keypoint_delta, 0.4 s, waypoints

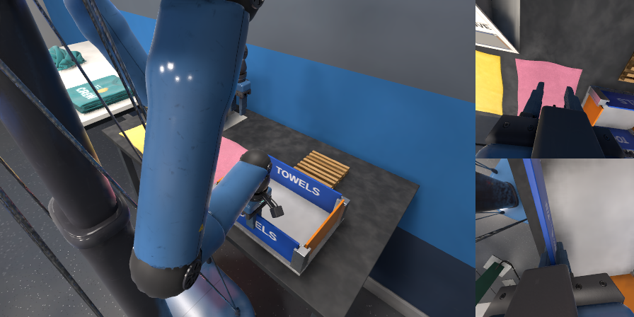R 38 635 475, 0 100 0, 69 0 73, 10. L -6 514 928, 0 100 0, 73 0 -69, 42. Base. Camera 1502, -1 64 77, 100 1 0

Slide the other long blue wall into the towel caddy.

R500499500489500489511501512 L500500500499501500499501501 B500500500
